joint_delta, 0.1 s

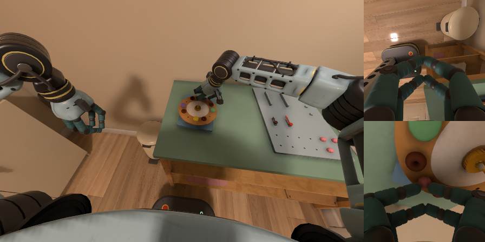R joints 99 26 -102 85 85 -64 -53, 594 -55 51, 36 16 -92, -41 91 0, 8, tips 19 -12 109, 19 13 109, -19 7 108, -19 -4 109. L joints 114 90 -92 134 -75 104 36, 323 317 126, 0 -1 -100, 98 -17 1, 0, tips 18 5 130, 19 -8 130, -19 -8 130, -19 6 130. Torso joints 562. Base. Camera 127 9 455, 60 6 -80, 11 -99 0

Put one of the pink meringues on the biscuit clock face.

R497500499499498502500492t500503498i500495497m500495497r500504497 Lt500499499i500503498m500504499r500496499 B500500500
